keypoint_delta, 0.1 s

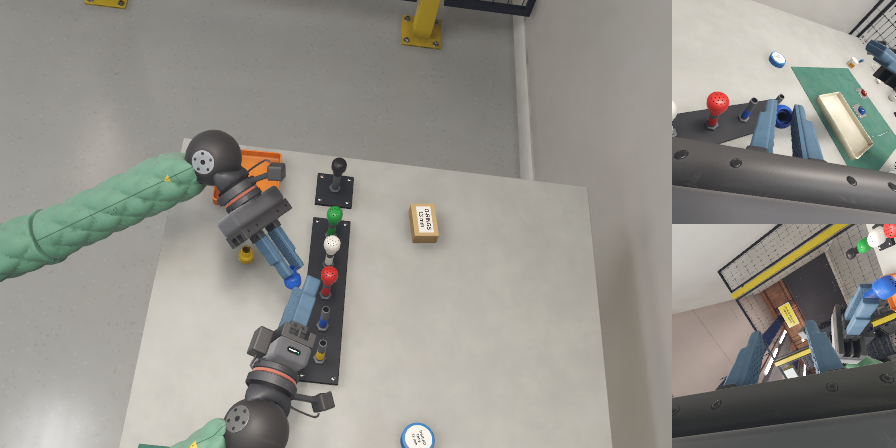R 67 1086 548, 28 -7 96, -27 95 15, 46. L 50 1190 644, 62 39 -68, -61 -30 -73, 17. Camera 1350, 9 85 52, 99 -10 0

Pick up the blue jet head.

R500500500500500500500500500 L499491498511466499492458472
